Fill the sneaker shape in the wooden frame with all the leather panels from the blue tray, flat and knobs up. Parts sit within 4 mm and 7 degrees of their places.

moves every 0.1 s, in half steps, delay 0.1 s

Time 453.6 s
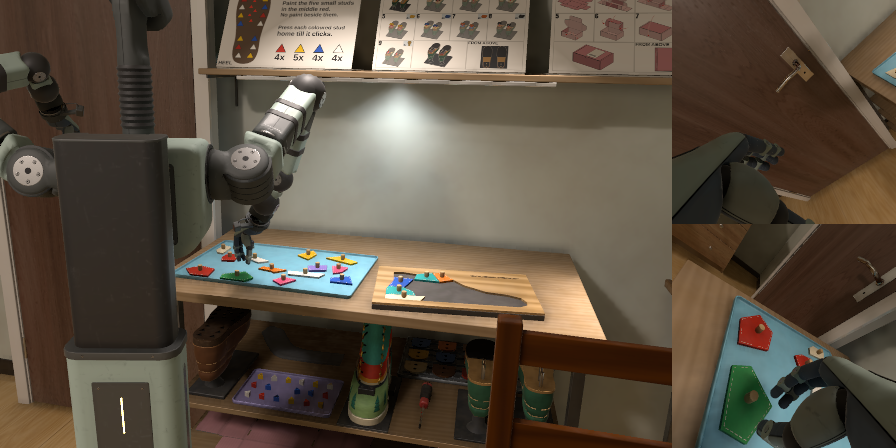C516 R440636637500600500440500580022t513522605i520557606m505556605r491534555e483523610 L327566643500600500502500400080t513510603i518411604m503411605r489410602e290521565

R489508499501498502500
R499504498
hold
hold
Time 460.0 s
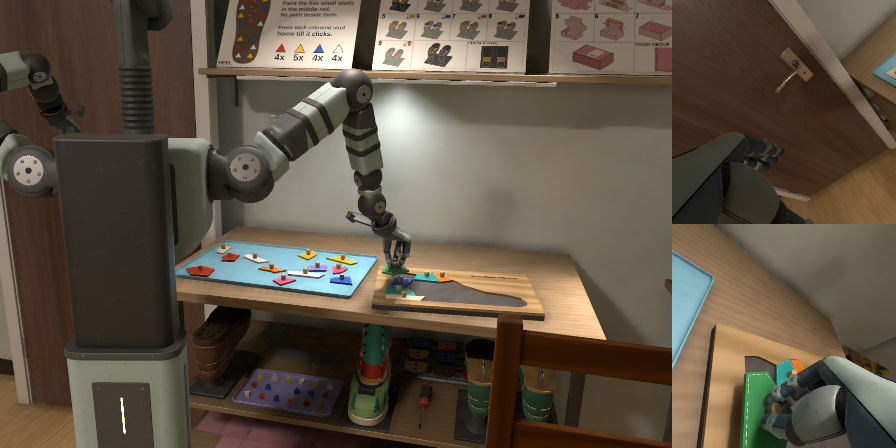C516 R546632621500600501583500555006t512528605i521546607m505548605r491534554e510519582 L327566643500600500502500400080t513510603i518411604m503411605r489410602e290521565

R571518478499536498500
R546524486499524498500
R525526492500512500500
R509522495500504500500
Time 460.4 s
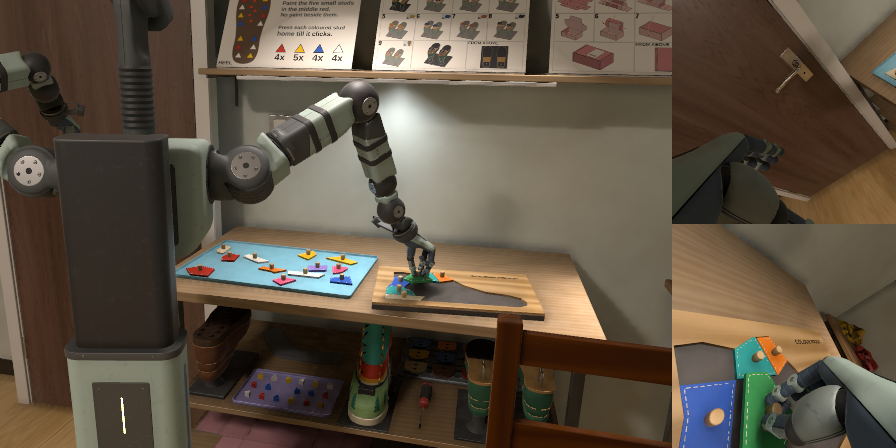C516 R559636617500600501594500535006t512528605i521546607m505548605r491534554e514526583 L327566643500600500502500400080t513510603i518411604m503411605r489410602e290521565

R501514498
R498504499501500498500
hold
hold
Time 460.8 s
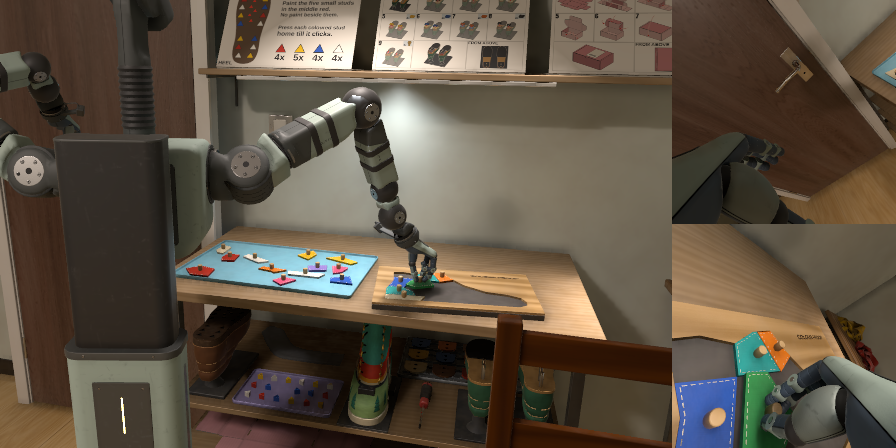C516 R560640617500600501594500533006t512528605i521546607m505548605r491534554e515529584 L327566643500600500502500400080t513510603i518411604m503411605r489410602e290521565

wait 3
R498498499
hold
R498498499
hold
hold
R499500496501496502500
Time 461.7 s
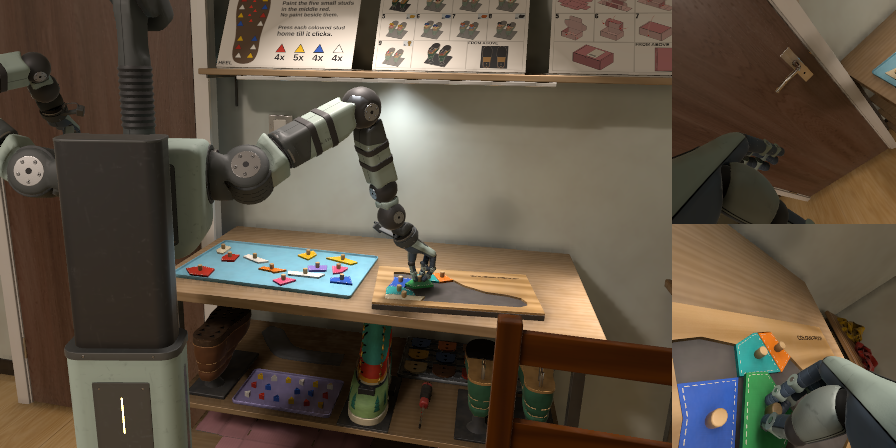C516 R560639617501600501594499533006t512528605i521546607m505548605r491534554e515529584 L327566643500600500502500400080t513510603i518411604m503411605r489410602e290521565

R500502494502492501500
R501506496502494501500
R499508498
R498506501
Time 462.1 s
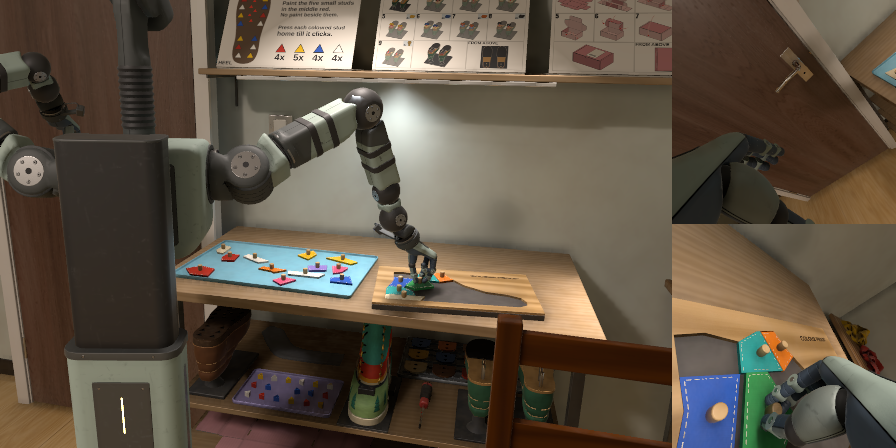C516 R560641616499600502593500537006t512528605i521546607m505548605r491534554e516529583 L327566643500600500502500400080t513510603i518411604m503411605r489410602e290521565

R498504501
R496502499
R494500500
hold
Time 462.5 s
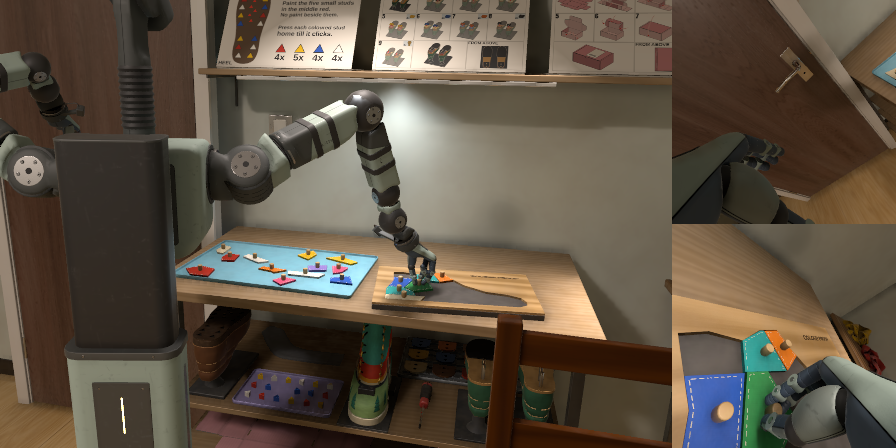C516 R559642617499600502593500537006t512528605i521546607m505548605r491534554e516530583 L327566643500600500502500400080t513510603i518411604m503411605r489410602e290521565

hold
R500500500t501504499i499497499m500499500
Rt500501500i500499500m500499500
R498500499t500499500i500501500m500501500
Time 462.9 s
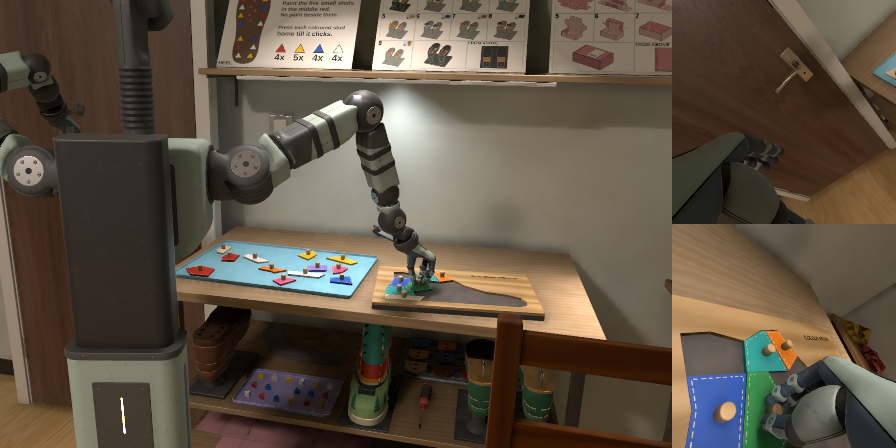C516 R559642617499600502593500537006t512528605i521546607m505548605r491534554e516531583 L327566643500600500502500400080t513510603i518411604m503411605r489410602e290521565

hold
R499492498t500499500i500502500m500502500
R499484498t500499500i501505501
R494472500500498500500t500497500i501508501m500503500
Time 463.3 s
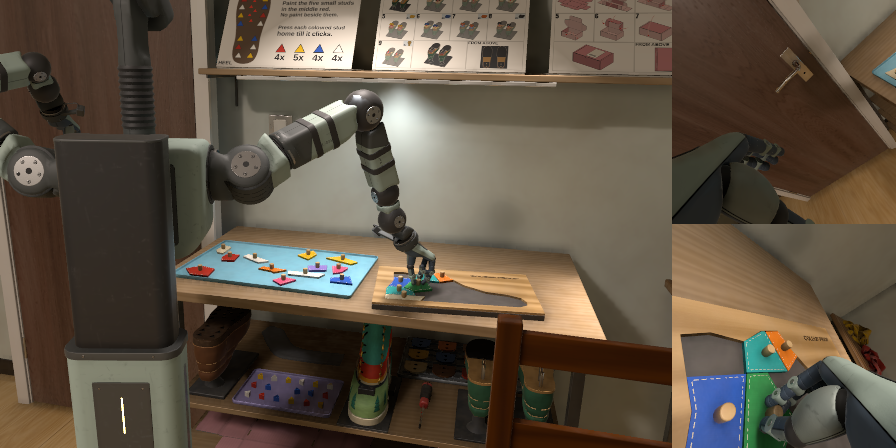C516 R559641617499600502593500537009t512526605i520545606m505549606r491534554e516530583 L327566643500600500502500400080t513510603i518411604m503411605r489410602e290521565

R484464503500496500500t501495500i500510500m500506500r500500501
R466470512499490498500t501494500i499511500m500508500
R444480523499484498500t501497499i499508498m500505500
R420490533500478500500t500500499i500504498r500500501e481484512
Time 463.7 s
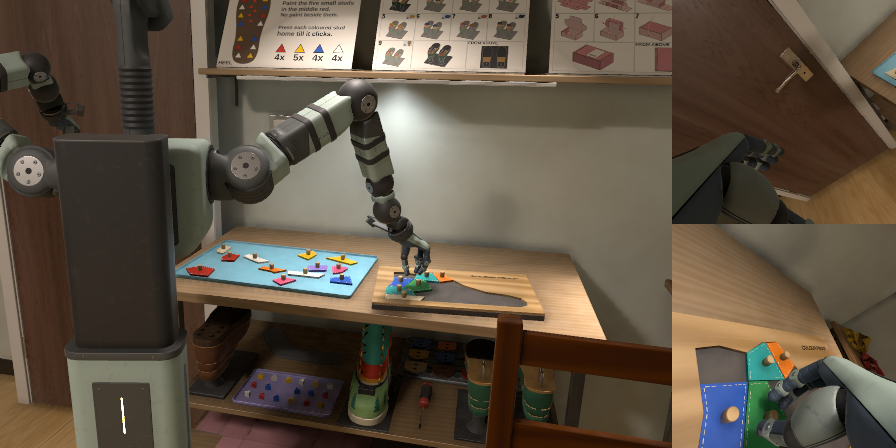C516 R554635620500600502591499542022t512521605i520555607m505556606r491534554e513525583 L327566643500600500502500400080t513510603i518411604m503411605r489410602e290521565

R403496540500472500500
R394498545500470500500
R389498547500468500500
R385498548500468500500
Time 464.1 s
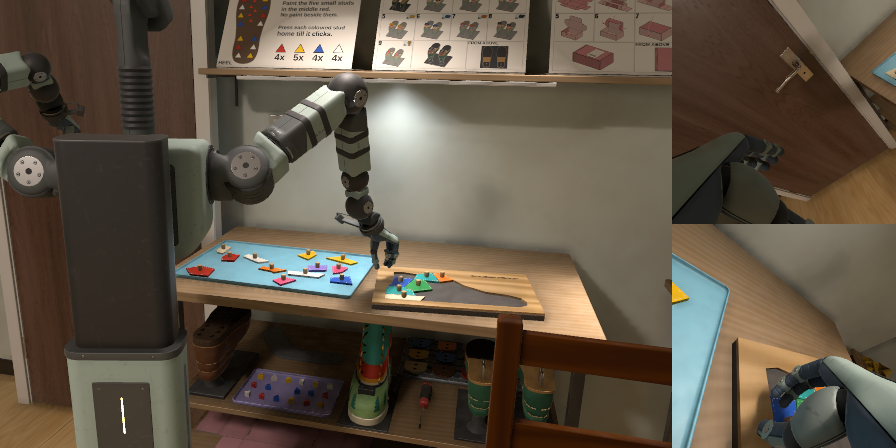C516 R533635629500600502580499560023t512522605i520557605m505557605r491534555e508521588 L327566643500600500502500400080t513510603i518411604m503411605r489410602e290521565

R385498548500468500500
R387500547500468500500
R386500545500468500500
R387498547500468500500e447502545
